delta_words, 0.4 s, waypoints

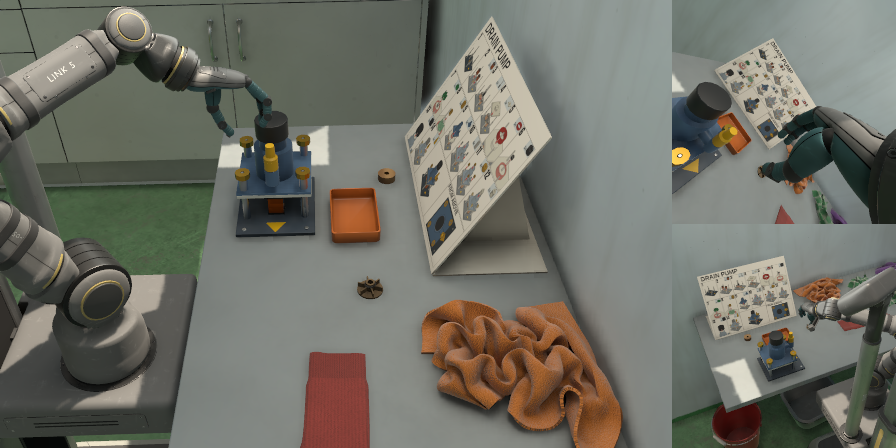R -145 565 933, 27 96 -5, 94 -25 22, 40, tips 13 13 104, 18 66 106, 3 66 106. Base. Camera 809, -1 63 77, 100 1 0

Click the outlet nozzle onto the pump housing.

R left 9 up 7 near 27 tipaway 0 open 1t500500500i501500500m500499500 B500500500
